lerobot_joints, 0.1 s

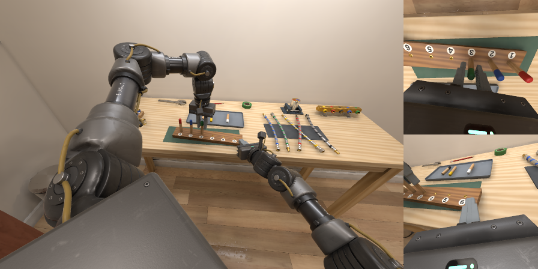R joints 60 -21 -80 48 -10 -14 -122, 593 354 33, 45 83 -33, 88 -47 0, 0. L joints 115 60 -122 88 -80 12 146, 497 527 75, 0 0 -100, -50 86 0, 23. Torso joints 650. Camera 103 64 535, 49 58 -65, 76 -64 0
{"right_j1.pos": 59.9, "right_j2.pos": -21.0, "right_j3.pos": -79.8, "right_j4.pos": 48.5, "right_j5.pos": -9.6, "right_j6.pos": -13.7, "right_j7.pos": -122.1, "right_grip.pos": 0, "left_j1.pos": 114.9, "left_j2.pos": 60.3, "left_j3.pos": -121.9, "left_j4.pos": 88.1, "left_j5.pos": -80.5, "left_j6.pos": 12.3, "left_j7.pos": 145.7, "left_grip.pos": 21, "t1.pos": 650.3}

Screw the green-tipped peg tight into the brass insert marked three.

{"right_j1.pos": 60.0, "right_j2.pos": -21.2, "right_j3.pos": -79.8, "right_j4.pos": 47.6, "right_j5.pos": -10.4, "right_j6.pos": -13.7, "right_j7.pos": -121.9, "right_grip.pos": 0, "left_j1.pos": 115.7, "left_j2.pos": 59.9, "left_j3.pos": -123.4, "left_j4.pos": 87.9, "left_j5.pos": -79.7, "left_j6.pos": 12.9, "left_j7.pos": 162.7, "left_grip.pos": 15, "t1.pos": 648.8}
